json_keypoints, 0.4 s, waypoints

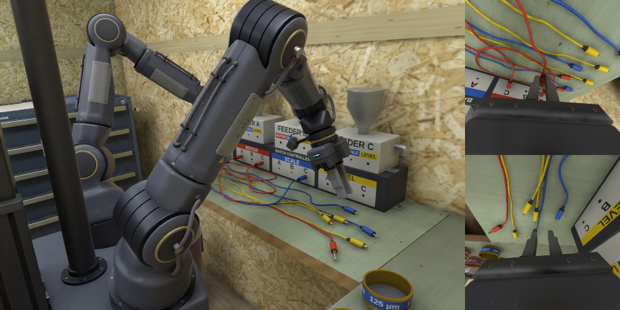R 504 -250 855, 11 -41 -91, 97 25 0, 22. L 486 199 842, 39 16 -91, -39 92 0, 12. Base. Camera -126 -678 1180, 56 77 -30, 80 -60 -5
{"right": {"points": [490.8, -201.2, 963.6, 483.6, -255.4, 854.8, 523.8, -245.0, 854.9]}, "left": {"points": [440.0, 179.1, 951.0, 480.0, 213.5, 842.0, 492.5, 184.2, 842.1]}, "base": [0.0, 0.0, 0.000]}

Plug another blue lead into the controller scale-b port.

{"right": {"points": [501.3, -263.0, 950.4, 473.8, -310.1, 841.5, 515.0, -315.9, 841.6]}, "left": {"points": [476.2, 193.3, 926.8, 526.3, 204.6, 817.9, 526.9, 184.6, 818.0]}}
